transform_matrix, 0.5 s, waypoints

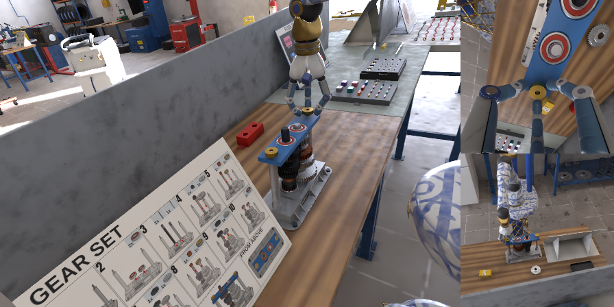R 503 -121 215, 0 0 -100, 99 -15 0, 37, tips 0 -26 147, 23 13 146, -23 14 147. Base. Camera 231 540 555, 55 -63 -54, -81 -56 -17
matrix: 0.150 0.989 0.001 0.503 0.989 -0.150 -0.002 -0.121 -0.002 0.002 -1.000 0.215; gripper: 0.037; thumb: 0.000 -0.026 0.147; index: 0.023 0.013 0.146; middle: -0.023 0.014 0.147
base: 0.000 0.000 0.000

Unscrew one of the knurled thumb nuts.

matrix: 0.963 0.269 0.000 0.503 0.269 -0.963 -0.001 -0.122 0.000 0.001 -1.000 0.215; index: 0.022 0.013 0.147
